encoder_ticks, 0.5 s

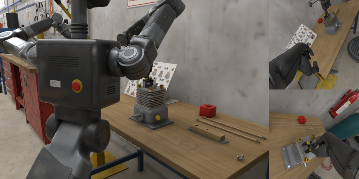R joints 137 12 -122 109 -68 95 -23, 397 -112 1012, 0 0 -100, 21 -98 0, 0, tips 15 43 124, 16 53 126, 6 45 63, -10 43 56, -22 42 51. L joints 138 76 -109 96 125 -83 -36, 412 362 1113, 0 0 -100, -50 87 1, 12, tips 17 -28 106, 17 -67 108, 6 -43 74, -10 -40 66, -21 -39 59. Torso joints 252. Base. Camera -688 -572 1233, 87 42 -24, 43 -90 -1
3604,2184,660,3293,1271,3132,1783,0,15,43,124,16,53,126,6,45,63,-10,43,56,-22,42,51,3618,2916,808,3141,3473,1104,1634,12,17,-28,106,17,-67,108,6,-43,74,-10,-40,66,-21,-39,59,252,0,0,2048

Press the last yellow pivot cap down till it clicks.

3599,2184,662,3292,1270,3133,1784,7,15,33,125,15,61,126,6,44,73,-10,41,65,-21,39,59,3618,2916,808,3141,3473,1104,1634,12,17,-28,106,17,-66,108,6,-43,73,-10,-41,65,-21,-40,59,253,0,0,2048
